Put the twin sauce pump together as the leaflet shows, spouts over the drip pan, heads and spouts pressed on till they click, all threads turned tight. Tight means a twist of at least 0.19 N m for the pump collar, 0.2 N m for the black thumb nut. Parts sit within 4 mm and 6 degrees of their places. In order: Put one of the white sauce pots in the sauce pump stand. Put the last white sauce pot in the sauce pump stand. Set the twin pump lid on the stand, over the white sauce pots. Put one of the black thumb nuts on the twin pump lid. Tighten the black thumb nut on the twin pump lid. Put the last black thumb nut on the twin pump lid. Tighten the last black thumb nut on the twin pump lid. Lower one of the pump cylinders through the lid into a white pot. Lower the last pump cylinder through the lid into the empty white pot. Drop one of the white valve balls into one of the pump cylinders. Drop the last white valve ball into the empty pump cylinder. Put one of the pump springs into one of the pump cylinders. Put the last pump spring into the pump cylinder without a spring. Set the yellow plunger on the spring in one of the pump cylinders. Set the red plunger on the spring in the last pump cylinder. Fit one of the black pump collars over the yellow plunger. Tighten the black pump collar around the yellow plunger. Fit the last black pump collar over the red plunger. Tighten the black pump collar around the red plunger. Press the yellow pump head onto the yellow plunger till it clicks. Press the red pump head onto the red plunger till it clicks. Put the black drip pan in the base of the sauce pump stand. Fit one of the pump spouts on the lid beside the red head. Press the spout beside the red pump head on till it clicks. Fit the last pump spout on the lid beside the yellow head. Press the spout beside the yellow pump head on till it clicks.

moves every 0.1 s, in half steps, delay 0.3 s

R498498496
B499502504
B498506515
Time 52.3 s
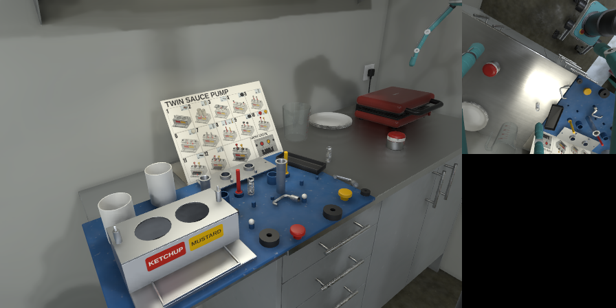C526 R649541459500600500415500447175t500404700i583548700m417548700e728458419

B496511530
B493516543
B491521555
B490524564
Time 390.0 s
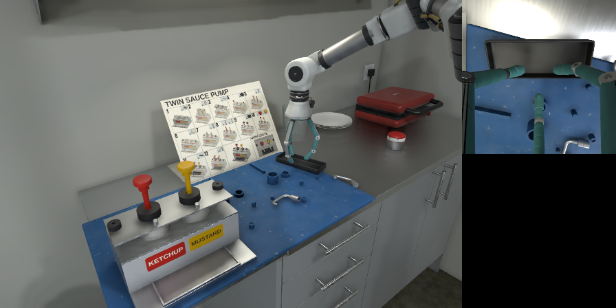C526 R550618481500600500530500405050t500469700i528516700m473516700e619501441

hold
Rt500503500i497499500m502499500
R499504494t500508500i493496500m507496500
R501512493500498500500t500502500i498499500m502499500
R501522493t500506498i492496498m508495498
R501526493t500504500i497498500m503498500e486522507
R500524496i497498501m503498501
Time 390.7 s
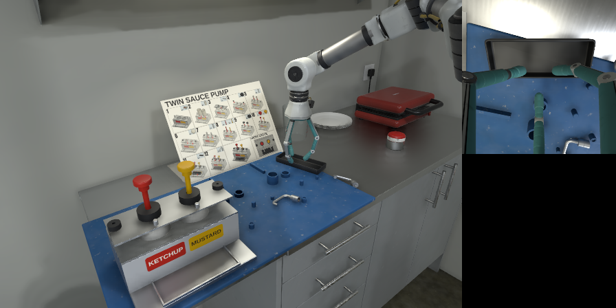C526 R549618481500600500530500405043t500473700i524514700m476514700e618501441

R499516498t500502501i499499501m501499501
R501506497t500503499i494497498m506497498
Rt500501500i499499500m501500500
hold
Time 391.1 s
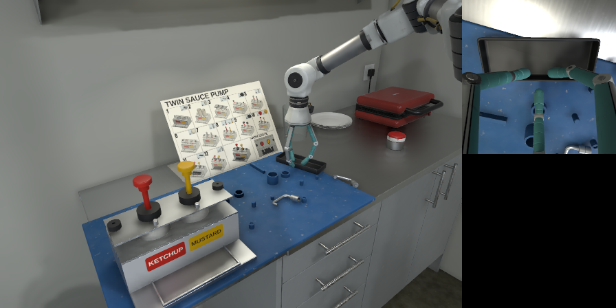C526 R549623480500600500531500405031t500478699i519511699m481511699e617503442

Ri502501501m498501501
R501498497
hold
hold
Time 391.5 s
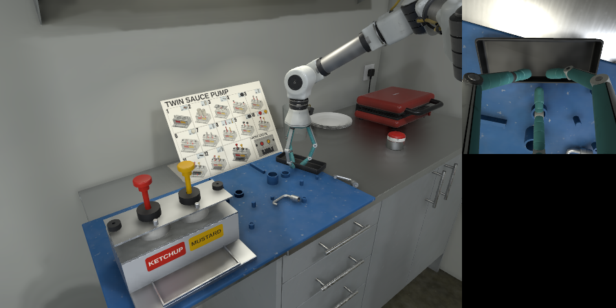C526 R549624480500600500531500405028t500479699i518510700m483510700e617504442

hold
R501498497
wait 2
Rt500505500i495498500m504497500
hold
Rt500505500i496497500m504497500
Rt500505500i496497500m505498500
Rt500505500i496497500m505498500
Rt500505500i495498500m505498500
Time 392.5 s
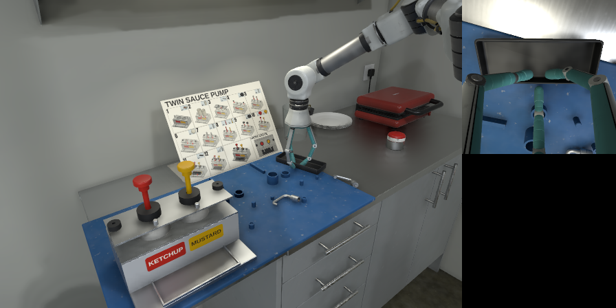C526 R550624480500600500531500405020t500484699i514508700m486508700e617504442

Rt500505500i495498500m504497500
Rt500505500i495498500m504497500
Rt500505500i499500500m500499500
Rt500503499i498499499m502499499
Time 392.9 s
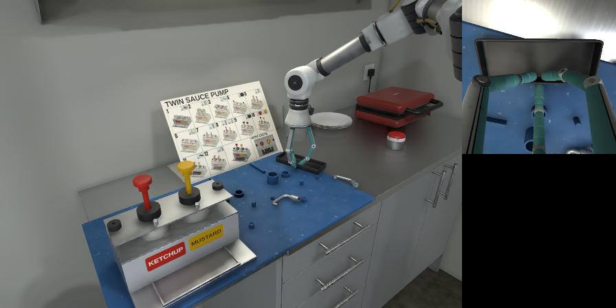C526 R550624480500600500531500405008t500490700i509505700m491505700e617504442

Rt500506497i492495496m509495496
Rt500510495i486492493m515491493
Rt500511496i485492494m517490493
Rt500508497i489494496m513491495
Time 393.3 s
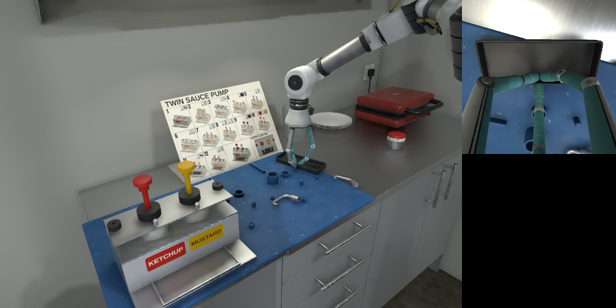C526 R550624480500600500531500405004t500493700i507504700m491505700e617504442

Rt500508497
Ri489495496
Ri489494495
hold
